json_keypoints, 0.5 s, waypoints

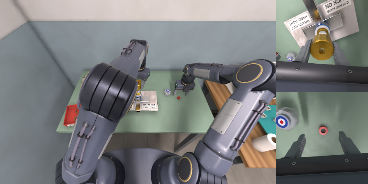R 527 -299 52, 1 0 -100, 0 -100 0, 73. L 483 -4 205, 0 0 -100, 48 88 0, 45. Base. Head 0 52. Camera 49 -3 691, 61 0 -79, 0 -100 0
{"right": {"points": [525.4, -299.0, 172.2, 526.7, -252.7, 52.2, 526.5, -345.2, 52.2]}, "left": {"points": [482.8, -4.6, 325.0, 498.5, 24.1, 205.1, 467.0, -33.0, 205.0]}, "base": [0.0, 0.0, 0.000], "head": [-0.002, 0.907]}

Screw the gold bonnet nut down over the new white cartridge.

{"right": {"points": [526.7, -304.2, 159.7, 526.9, -257.7, 39.8, 526.7, -350.3, 39.7]}, "left": {"points": [482.1, -3.4, 300.3, 495.5, 20.6, 180.3, 468.8, -27.8, 180.4]}, "base": [0.0, -0.1, 0.000], "head": [-0.003, 0.906]}
